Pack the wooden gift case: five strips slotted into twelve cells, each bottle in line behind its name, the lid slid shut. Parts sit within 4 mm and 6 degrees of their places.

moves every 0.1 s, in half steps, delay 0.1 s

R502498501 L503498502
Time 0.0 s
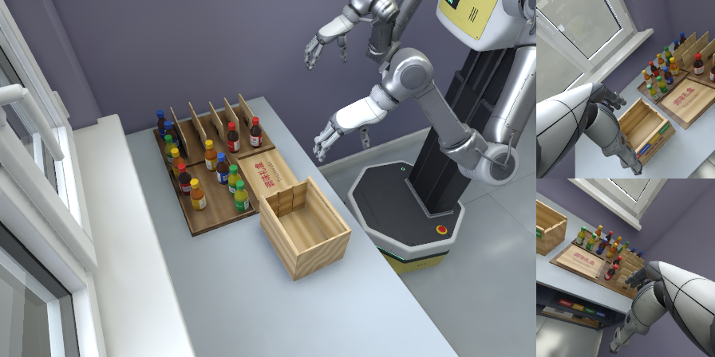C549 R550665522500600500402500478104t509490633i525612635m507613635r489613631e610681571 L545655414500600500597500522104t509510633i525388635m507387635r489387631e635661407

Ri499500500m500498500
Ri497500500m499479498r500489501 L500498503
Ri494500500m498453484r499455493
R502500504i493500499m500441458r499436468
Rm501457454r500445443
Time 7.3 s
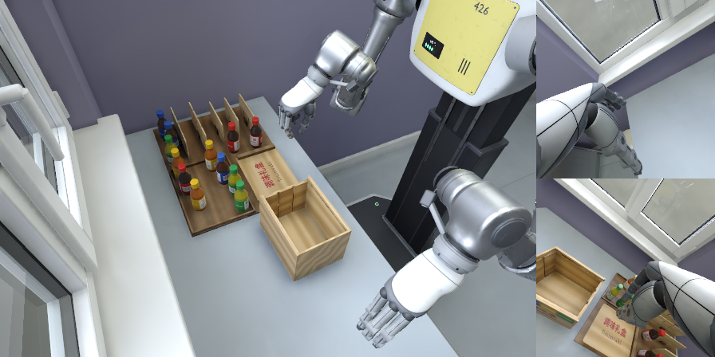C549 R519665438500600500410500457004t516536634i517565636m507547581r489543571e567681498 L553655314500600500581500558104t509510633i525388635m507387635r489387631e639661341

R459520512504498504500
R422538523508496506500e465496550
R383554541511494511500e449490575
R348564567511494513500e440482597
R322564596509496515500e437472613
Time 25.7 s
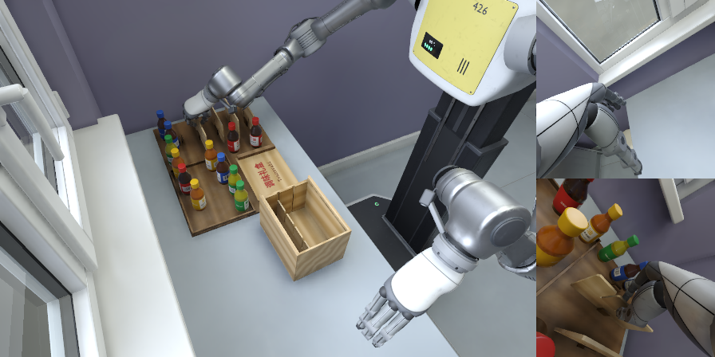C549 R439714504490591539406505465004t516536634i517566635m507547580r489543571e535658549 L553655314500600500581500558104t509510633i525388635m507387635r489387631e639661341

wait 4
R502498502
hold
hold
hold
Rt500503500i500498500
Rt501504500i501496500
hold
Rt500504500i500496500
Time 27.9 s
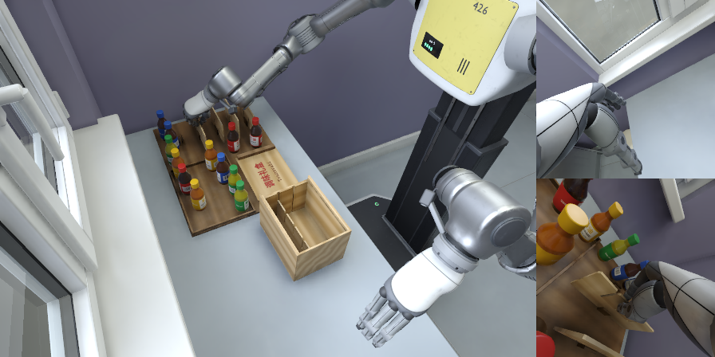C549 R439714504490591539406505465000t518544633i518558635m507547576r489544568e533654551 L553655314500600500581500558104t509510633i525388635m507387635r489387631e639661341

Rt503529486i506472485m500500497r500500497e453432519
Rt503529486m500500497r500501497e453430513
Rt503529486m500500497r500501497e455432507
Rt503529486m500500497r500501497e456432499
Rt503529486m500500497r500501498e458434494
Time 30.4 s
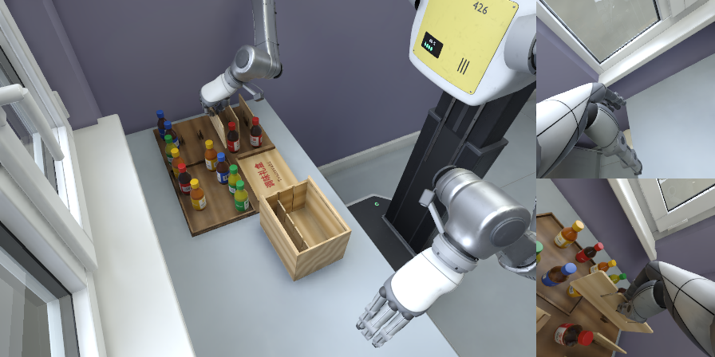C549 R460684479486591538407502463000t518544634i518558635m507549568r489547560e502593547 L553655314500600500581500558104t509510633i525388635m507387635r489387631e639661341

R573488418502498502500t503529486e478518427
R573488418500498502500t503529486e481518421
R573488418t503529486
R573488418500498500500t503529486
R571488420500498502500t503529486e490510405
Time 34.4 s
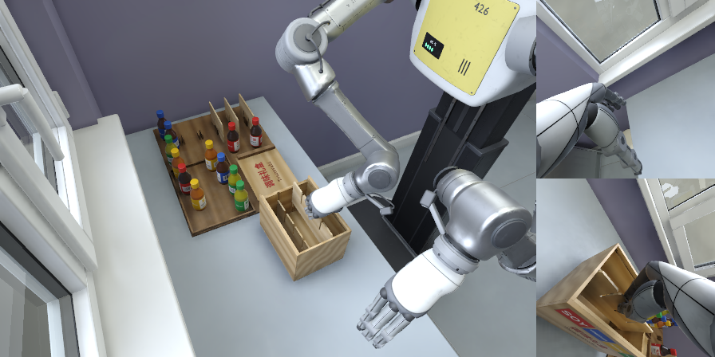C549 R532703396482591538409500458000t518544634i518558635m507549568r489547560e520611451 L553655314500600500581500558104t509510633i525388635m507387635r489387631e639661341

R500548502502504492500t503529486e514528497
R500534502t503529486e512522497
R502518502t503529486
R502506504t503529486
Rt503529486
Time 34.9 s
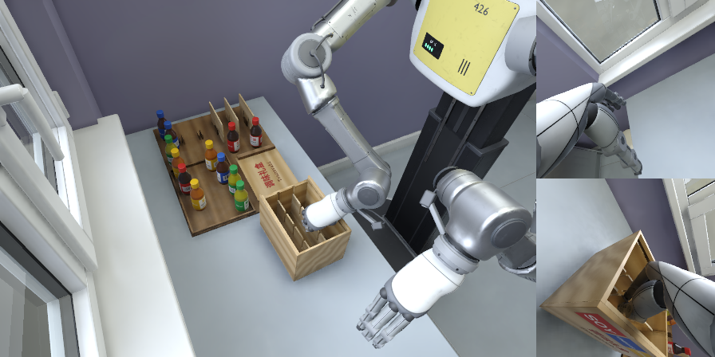C549 R532715396488590541408506461000t517544634i518558635m507549568r489547560e523618450 L553655314500600500581500558104t509510633i525388635m507387635r489387631e639661341

Rt503529486
Rt503529486
Rt503529486
Rt503529486
Rt503529486
R500500504t503529486
Rt503529486
Rt503529486
Rt503529486
Rt502524489i504477489
Rt501509497i502491497
Rt500499500i499500500
Ri499500500
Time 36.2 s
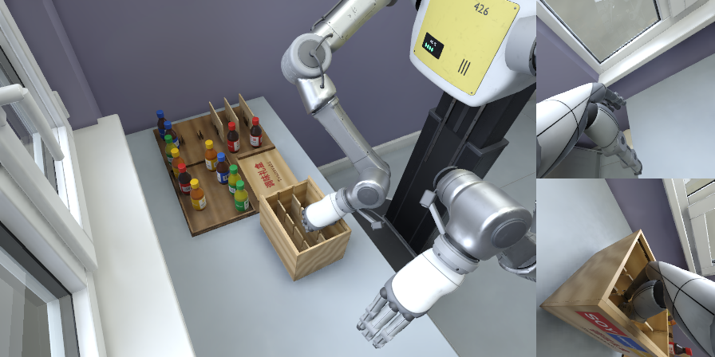C549 R532715396488591541408506461000t517543634i519558635m507549568r489547560e523618451 L553655314500600500581500558104t509510633i525388635m507387635r489387631e639661341

Rt500499500i499501500
hold
R502498502t500498499i500502499
Rt500497499i500504499
Rt500497499
Rt499497500m500500502r500499502
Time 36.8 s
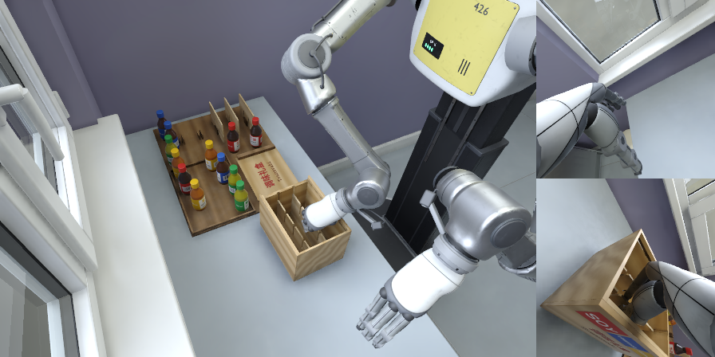C549 R532715396488591541408506461000t517540633i518561634m507549568r489547560e523618451 L553655314500600500581500558104t509510633i525388635m507387635r489387631e639661341

R500496502i499501501m500499505r500497506
R500478502t499498501i499501501m500497506r500497507
R500456506m500499507r500498507
R491434519498500502500r500499505
R478422537m499501505r500500504e456440527
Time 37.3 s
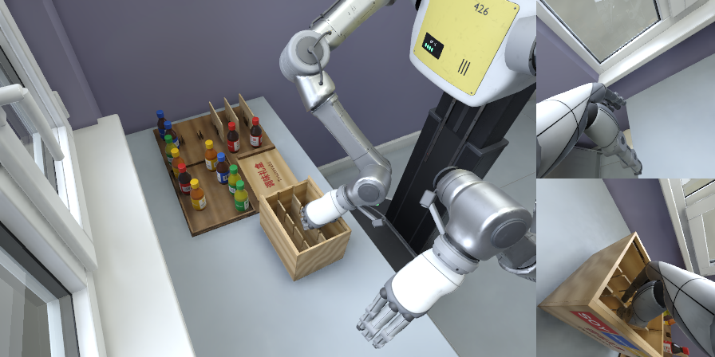C549 R532711397488591541408506461003t516536634i517565635m507546574r489544567e521616451 L553655314500600500581500558104t509510633i525388635m507387635r489387631e639661341

R462436562498500502500m499500502e447442547
R447462585500500504500i500501500m500500502e446460565
R438482597500500504500m500500502e447470577
R438492601e451474583
R438494601500500502500e457476586
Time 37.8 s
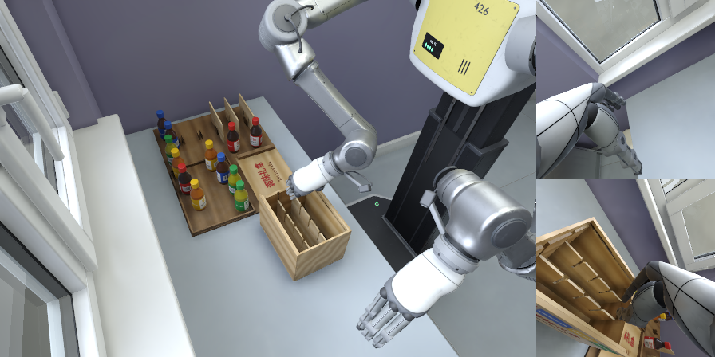C549 R520698413485591538408502460004t516536634i517565635m507547579r489544571e508603466 L553655314500600500582500558104t509510633i525388635m507387635r489387631e639661341

R438494599500500504500e463476586
R438492599e467472590
R440494599500502504500e473476591
R438494599e479476591
R438494599498500504500e482470597
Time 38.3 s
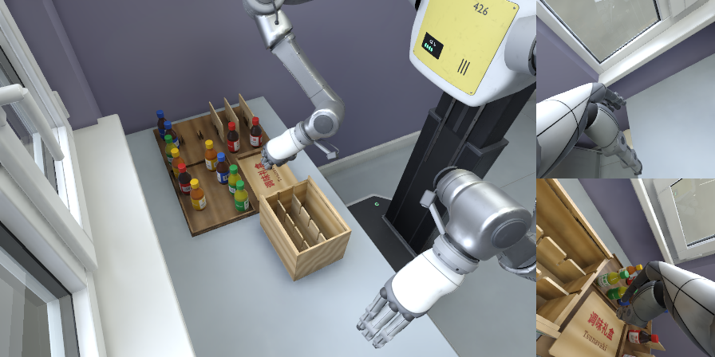C549 R504696439483591538408499460004t516536634i517566635m507547580r489544571e498596490 L553655314500600500582500558104t509510633i525388635m507387635r489387631e639661341

R440492597e490484608
R440492599498500502500e497496624
R438494599498500504500e506508631
R438494601e515502625
R438494599500500504500e521494615
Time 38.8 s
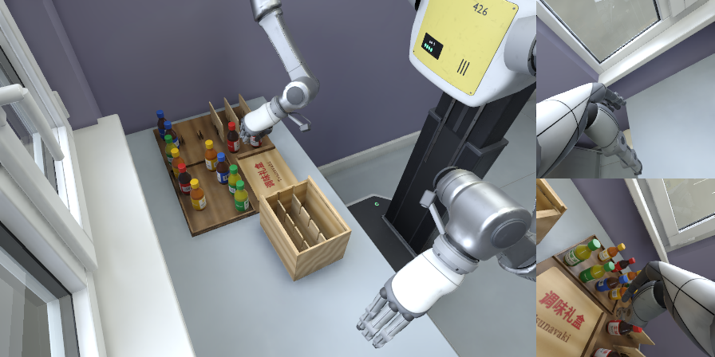C549 R487695465481591536408496460004t516536634i517566635m507547580r489544571e496593521 L553655314500600500582500558104t509510633i525388635m507387635r489387631e639661341

R440494597498500504500e528496608
R440494597498500504500
R438492597498500504500
R440500597498500504500e528480568
R440510595498500504500
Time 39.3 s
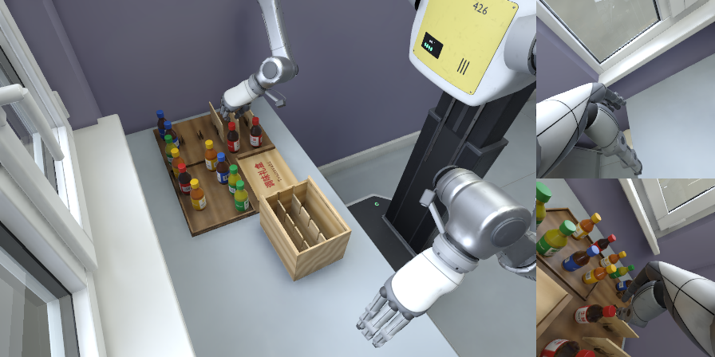C549 R470693490478591535409493460004t516536634i517566635m507547580r489544571e503589549 L553655314500600500581500558104t509510633i525388635m507387635r489387631e639661341

R449532583498500504500
R458550570498500504500
R471550548e507530510
R482536529e500522498
R493520512e498512496
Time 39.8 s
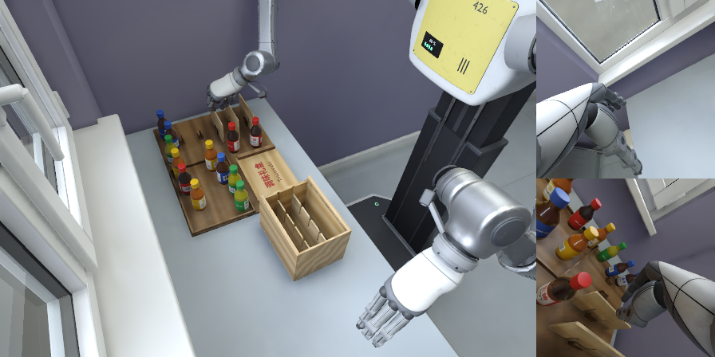C549 R457703510476591534409491460004t516536634i517566635m507547580r489544571e508592560 L553654314500600500581500558104t509510633i525388635m507387635r489387631e639661341

hold
hold
hold
hold
R502498500
hold
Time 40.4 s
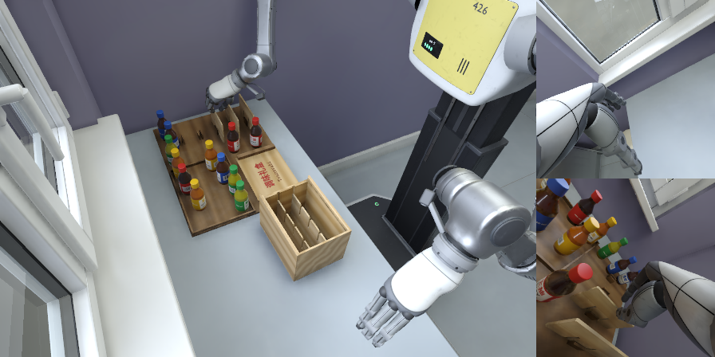C549 R456705512475591534409490460004t516536634i517566635m507547580r489544571e508593559 L553655314500600500581500558104t509510633i525388635m507387635r489387631e639661341

R502498498
hold
R502498498
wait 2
R500510504500500502500
R497522510
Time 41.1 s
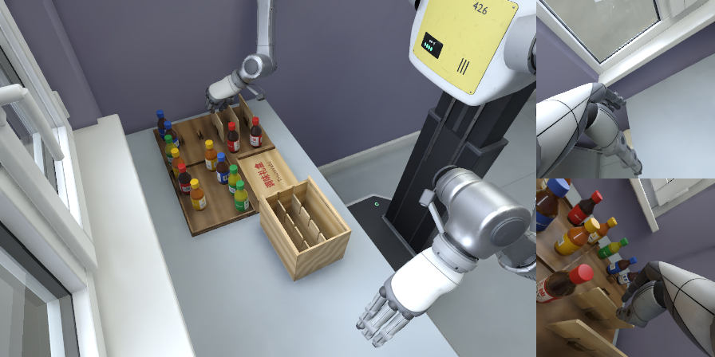C549 R456705511475591534409490460004t516536634i517566635m507547580r489544571e508594559 L553655314500600500581500558104t509510633i525388635m507387635r489387631e639661341

R493530512
R493532512
R495528512
R495520510
hold
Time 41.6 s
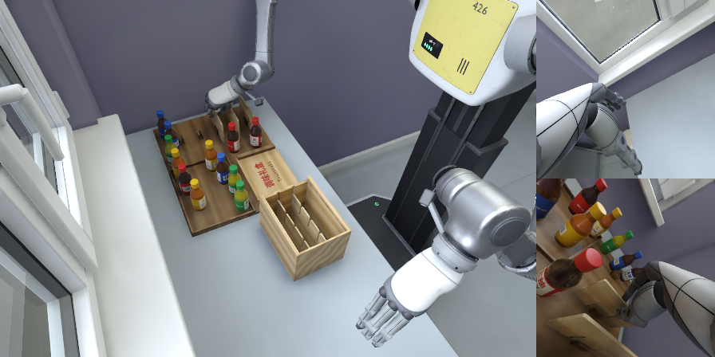C549 R454713514475591534409490460004t516536634i517566635m507547580r489544571e508599558 L553655314500600500581500558104t509510633i525388635m507387635r489387631e639661341

R502502502
R502498500
hold
Rt500501500i500499500
Rt500504500i500495500
hold
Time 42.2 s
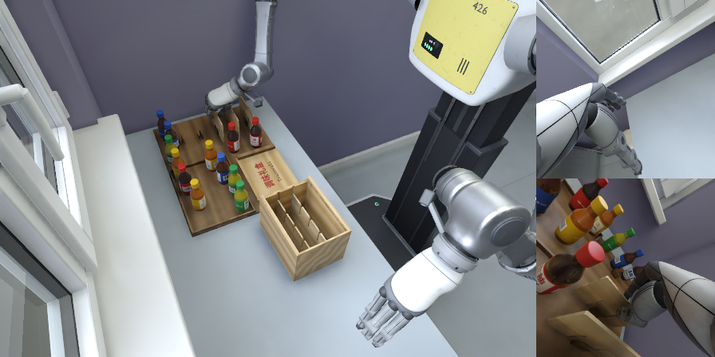C549 R453714515475591534409490460004t516536634i517565635m507547580r489544571e509601558 L553655314500600500581500558104t509510633i525388635m507387635r489387631e639661341

Rt501504500i501495500
Rt501504500i501495500
Ri501495500
Rt500503501i500495500
Rt500505498i501493497
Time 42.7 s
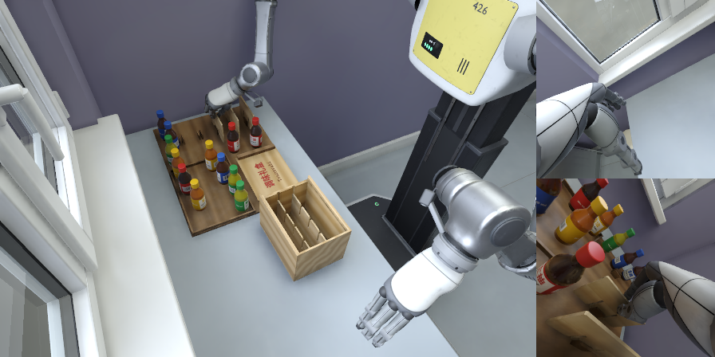C549 R453714515475591534409490460000t517541634i518559636m507547580r489544571e509601558 L553655314500600500581500558104t509510633i525388635m507387635r489387631e639661341

Rt502518493i503482492m500500497r500500497
Rt504529486i506472485
R502494500t504531485i506471484m500500496r500500497e494494492
R502478500t503531485i506470484m500500497r500500497
R502460500t503530485m500500497r500500497
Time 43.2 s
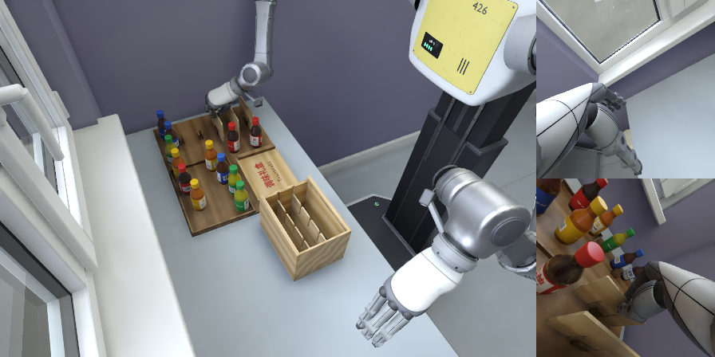C549 R453714515475591534409489460000t517543634i518557635m507547576r489544568e508600558 L553655314500600500581500558104t509510633i525388635m507387635r489387631e639661341

R502438500500498500500t503530485m500500497r500500497
R502420500t503530486m500500497r500501497e507442518
R502406500500498500500t503530486m500500497r500501497e518438531 Le496500500
R504396498500496500500t503530486m500500497r500501497e528444542
R507394490500494500500t503530486m500500497r500501497e528440538
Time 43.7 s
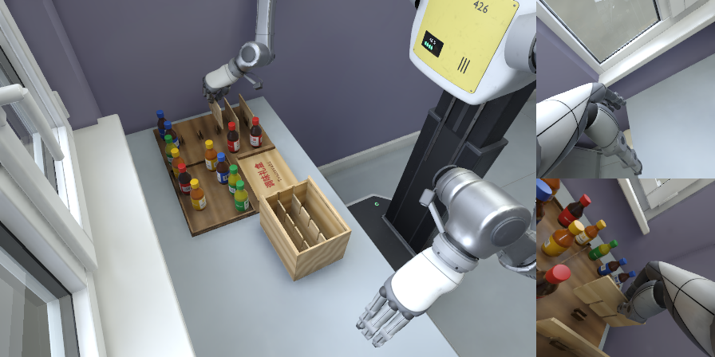C549 R453695515474591533410489458000t517543634i518557635m507547572r489545563e511588564 L553655314500600500581500558104t509510633i525388635m507387635r489387631e640660341

R510396473500492500500t503530486m500501497
R521426443502492498500t503530485r500501499
R529458416502492500500t503530485m500501498
R532484398500494500500t503530485e459504443
R534494394500494500500t503530486e454510431
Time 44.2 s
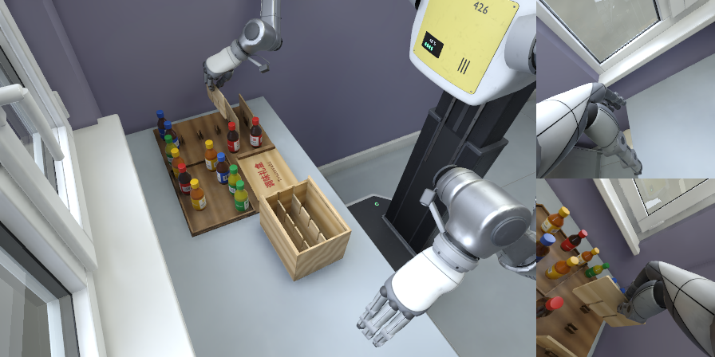C549 R458675501471591531413489452000t517543634i518557635m507548568r489546561e513577567 L553654314500600500581500558104t509510633i525388635m507387635r489387631e639661341

R536498394500494500500t503530486e454516423
R536500396500494500500t503530486e457518419
R538498396500494500500t503530485e459516413
R540498396500494500500t503530485
R542500400500494500500t503530485
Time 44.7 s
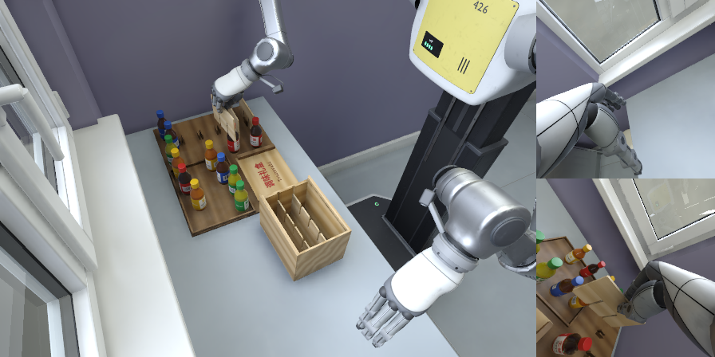C549 R467675472470591530416489447000t517543634i518557635m507548568r489546561e502580547 L553654314500600500581500558104t509510633i525388635m507387635r489387631e639661341

R546500401500494500500t503530486e473520410
R550500403500492500500t503530486e480516405
R552498405500490500500t503530486e483518411
R551498413500482500500t503530485e488514423
R553498423500472500500t503530485e494508440
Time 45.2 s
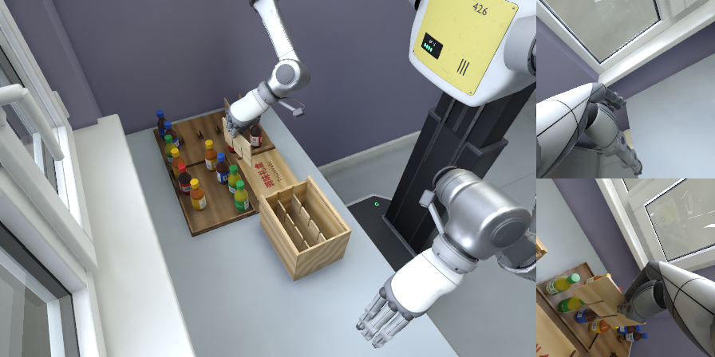C549 R479676446468591528420490441000t517543634i518557635m507548568r489546561e496586523 L553655314500600500581500558104t509510633i525388635m507387635r489387631e639661341

R552498431500464500500t503530485e497508456
R554498433498462500500t503530485e498504460
R554500435498462500500t503530486
R558500433500462498500t503530486
R560500435500462498500t503530486e500504458
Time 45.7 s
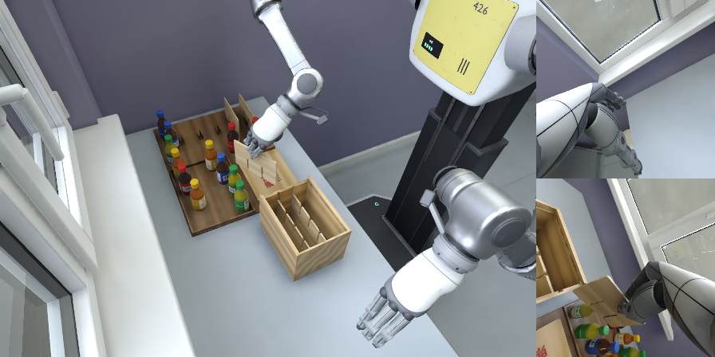C549 R493676426460590516443490418000t517543634i518557635m507548568r489546561e495587510 L553655314500600500581500558104t509510633i525388635m507387635r489387631e639661341

R562498438498462500500t503530485e502502460 Le496498498
R564498438498460500500t503530485e502502458
R564498440498460498500t503530485e504502458 Le500494502
R564500442500462498500t503530485e506506458
R564496440498462498500t503530485e507502456 Le500494502
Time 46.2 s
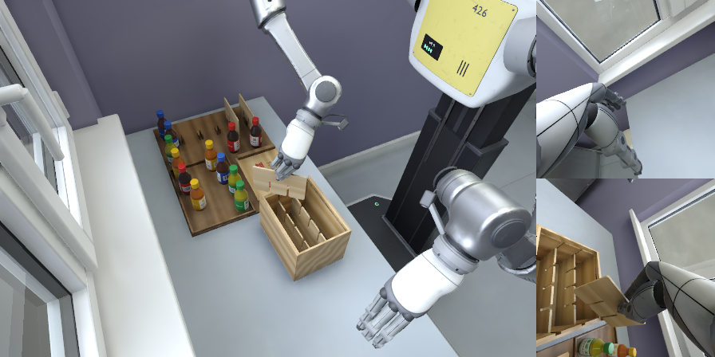C549 R509676408457590502475490404000t517543634i518557635m507548568r489546561e496588498 L553654314500600500581500558104t509510633i525388635m507387635r489387631e639661341

R564502440498462498500t503530486e509502454
R562500442498462498500t503530486
R557496443498464498500t503530485
R553498449498468498500t503530485
R540498462498476500500t503530485
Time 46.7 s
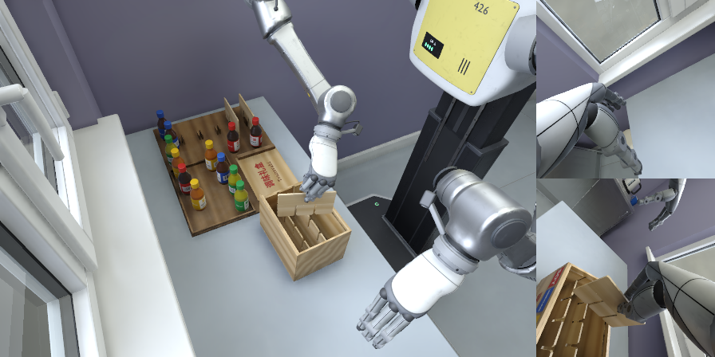C549 R526676391460591488509490401000t517543634i518557635m507548568r489546561e498588486 L553655314500600500581500558104t509510633i525388635m507387635r489387631e639661341

R527498478500484500500t503530485e507498476
R513498491500490500500t503530485e503494488
Rt503530485e500498498 Le494502498
R500498502498500498500t503530486
R500494502t503530486
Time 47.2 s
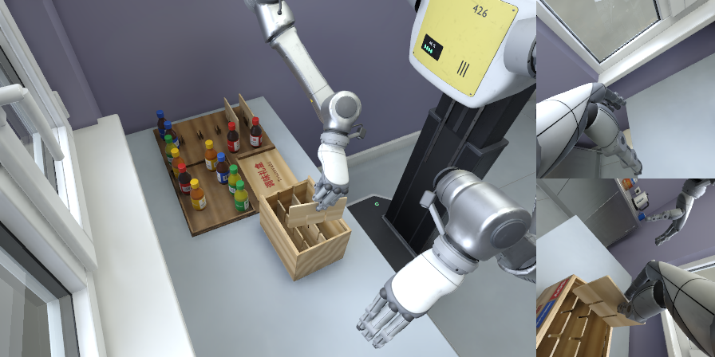C549 R531676386461591483519490402000t517543634i518557635m507548568r489546561e500588480 L553655314500600500581500558104t509510633i525388635m507387635r489387631e639662341

Rt503530485
Rt503530485
Rt503530485
R500498504t503530485
R500498506t503530485
Rt503530485
Rt503530485
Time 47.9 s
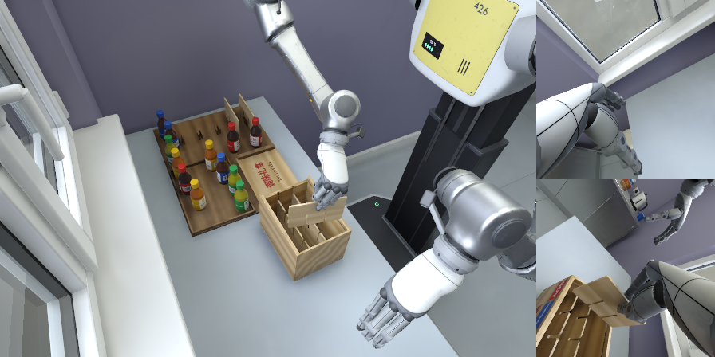C549 R530676386462591483519490402000t517543634i518557635m507548568r489546561e500588481 L553655314500600500581500558104t509510633i525388635m507387635r489387631e639661341

Rt503530485
Rt503530485
R502500502t503530485
R500502504496502502500t503530485
R500514504494502502500t503530485
R500530504t503530485
R500540502498496500500t503530485
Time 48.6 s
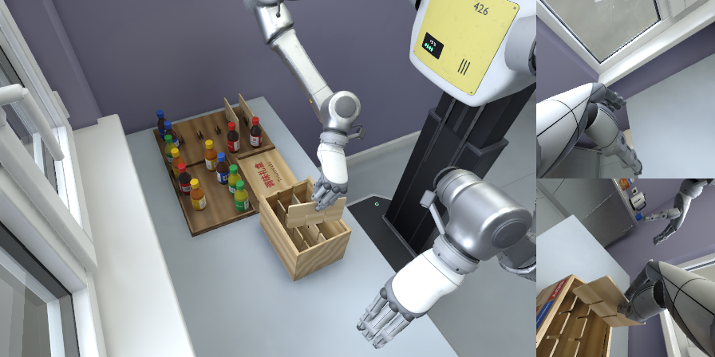C549 R530678386461590482518488402000t517543634i518557635m507548568r489546561e499591482 L553655314500600500581500558104t509510633i525388635m507387635r489387631e639661341

R500538502498490500500t503530485e502532506
R500532504498480500500t503530485e499522512
R502528506500470500500t503530485e497524524
R500528508500468500500t503530485e496526528
R498530506500472500500t503530485
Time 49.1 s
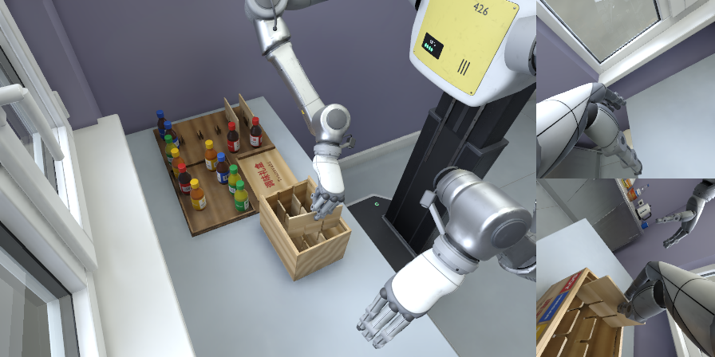C549 R530688386464590476531487406000t517543634i518557635m507548568r489546561e499599485 L553655314500600500581500558104t509510633i525388635m507387635r489387631e639661341

R500536504500482500500t503530485
R500546502t503530485
R502558502t503530485
R502568502t503530485
R500568504t503530485
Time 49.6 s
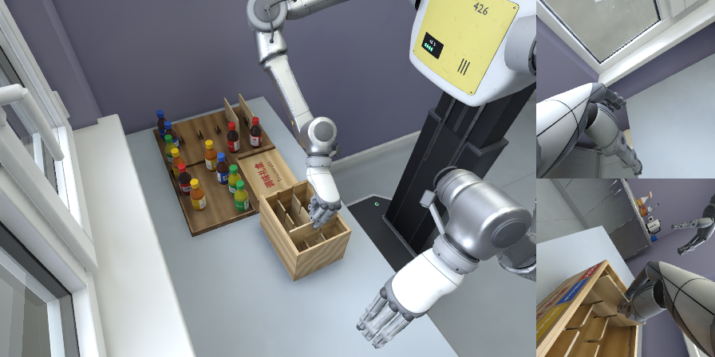C549 R530699386467590471544488411000t517543634i518557635m507548568r489546561e501611489 L553655314500600500581500558104t509510633i525388635m507387635r489387631e639661341

R500560504t503530485
R502546502t503530485e518548505
R502532502t503530485e514534503
R502518502t503530485e508520502
Rt503530485e504510502
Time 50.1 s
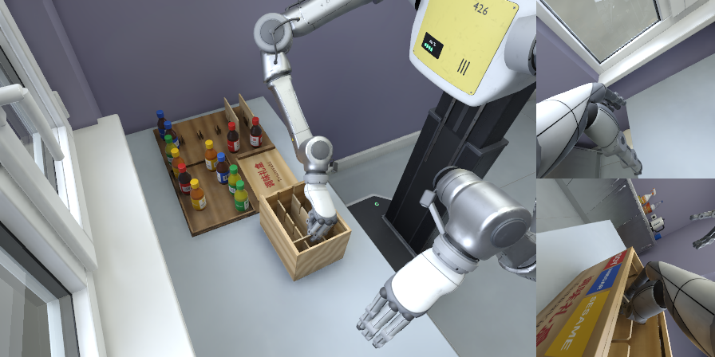C549 R530714386467590471544488411000t517543634i518557635m507548568r489546561e505625490 L553655314500600500581500558104t509510633i525388635m507387635r489387631e639661341

Rt503530485
Rt503529485
Rt503529485
Rt501516494i503484493
Rt500500501i500500501
Rt500499500i500501500
hold
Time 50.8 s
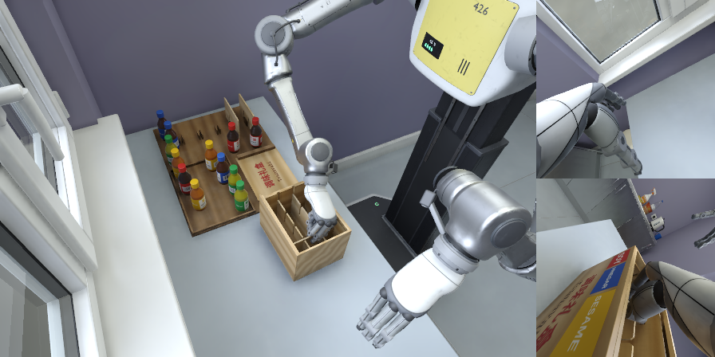C549 R530715386467590471544487411000t517542634i519559636m507548567r489546561e506626491 L553655314500600500581500558104t509510633i525388635m507387635r489387631e639661341

Rt500500499i499500499
Rt500500499i499501499
Rt499496499i499505499m500500501
Rt499494500i499507499m500500502r500498505
Ri499506500m500499507r500497507
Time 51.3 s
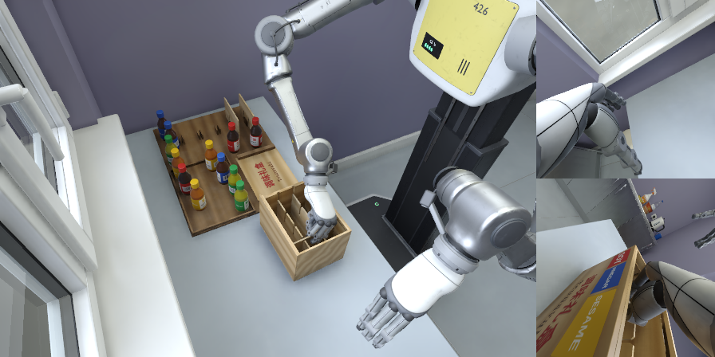C549 R530715386467590471544487411000t517539633i517561635m507548568r489546561e506626491 L553655314500600500581500558104t509510633i525388635m507387635r489387631e639661341

Rt499498501i499503501m500499505r500497507
R500490502i500500501m500499508r500500506
R500474502
R502452502m500500506
R500432502m500500502r500500501e479436489
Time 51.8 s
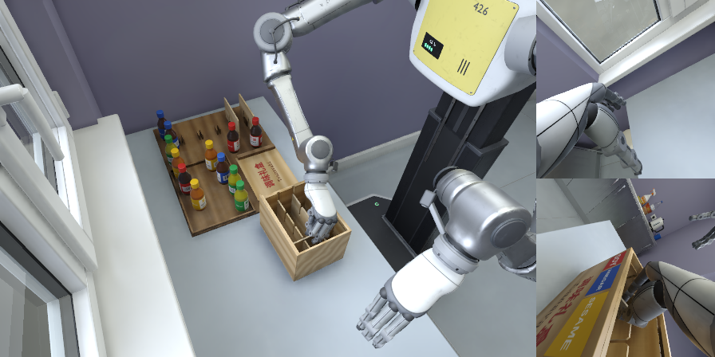C549 R530712386467590471544487411004t516536634i517566636m507547578r489544570e505624491 L553655314500600500581500558104t509510633i525388635m507387635r489387631e639661341

R500416502m500500502e475416490
R500408502500498500500e477408489
R502408502e480410493
R502416502e486420495
R502434502e492436494
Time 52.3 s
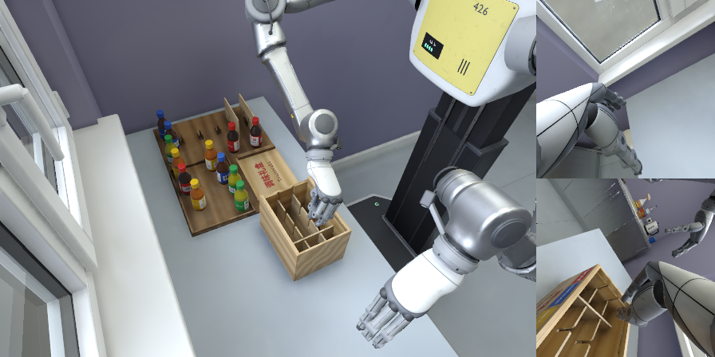C549 R530690386468590470545487412004t516536634i517565636m507547580r489544571e499603488 L553655314500600500581500558104t509510633i525388635m507387635r489387631e639661341

R500454502e496456496
R500472502e498474498
Re500490496
hold
hold
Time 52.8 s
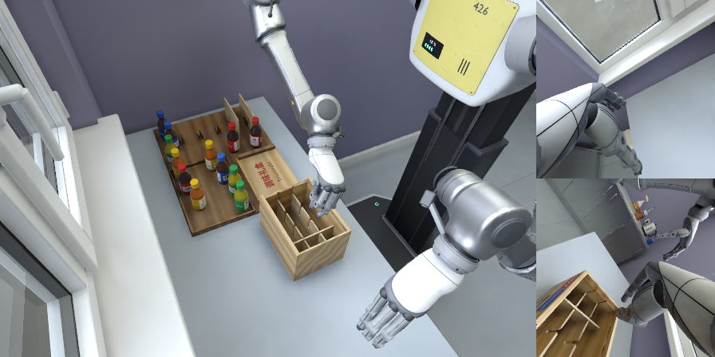C549 R530681386468590471545487411004t516536634i517565636m507547580r489544571e498592488 L553655314500600500581500558104t509510633i525388635m507387635r489387631e639661341

R502498502
R504494500498502498500
R506488492494506496500
R507482484490508493500e499534516
R505476480488510491500e501550522
R501468478485516487500e502560528
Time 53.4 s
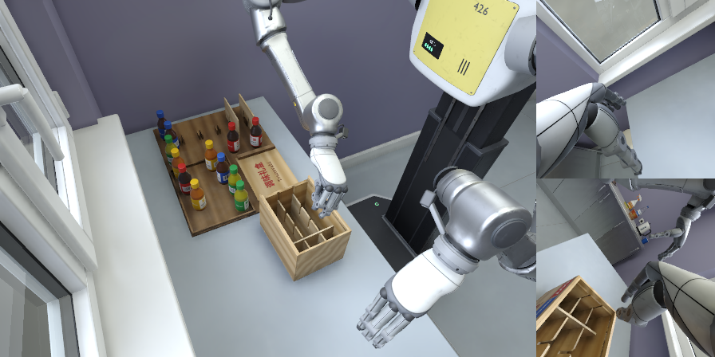C549 R531678383470590468540482410004t516536634i517565636m507547580r489544571e498595489 L553655314500600500581500558104t509510633i525388635m507387635r489387631e639661341

R495460476483520487500e506570530
R485454479481524485500e510578539
R471450486481528483500e515588547
R450450497481534483500e521594555
R431454514483538481500e528600562
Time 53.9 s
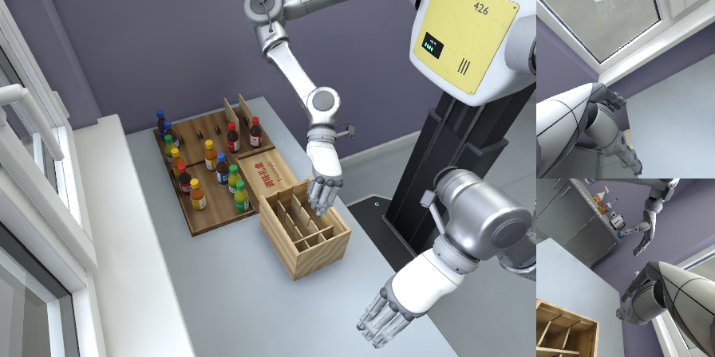C549 R527667377475589461516464408004t516536634i517565636m507547580r489544571e499612498 L553655314500600500581500558104t509510633i525388635m507387635r489387631e639661341

R412460533485542481500e536600568
R397470556487544481500e546600573
R385482583491548479500e553598579
R377498611495550480500e563594584
R376512635501550480500e571588584
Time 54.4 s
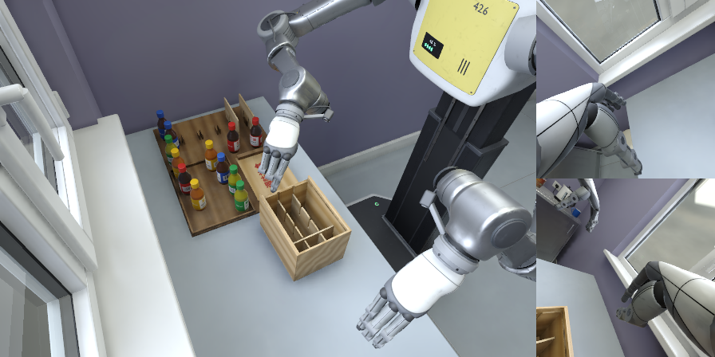C549 R501659391478589461473456414004t516536634i517565636m507547580r489544571e509637517 L553655314500600500582500558104t509510633i525388635m507387635r489387631e639661341

R382526659505548480500e577580585
R393538682507548478500e583570587
R410546697511546479500e587560585
R430548708513542481500e589548581
R449550713515540481500e587538579
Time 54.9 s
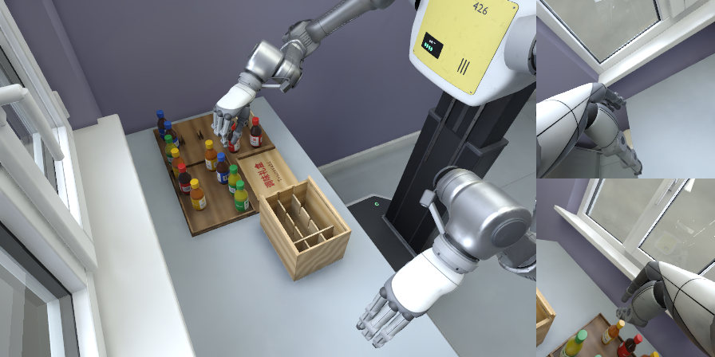C549 R473668437484595475433471432004t516536634i517565636m507547580r489544571e529656541 L553655314500600500582500558104t509510633i525388635m507387635r489387631e639661341

R470546709517536483500e584526573
R488542700517532483500e580518565
R501534688517528485500e575510559
R512526669517522487500e565504552
R519518649517520487500e557500545
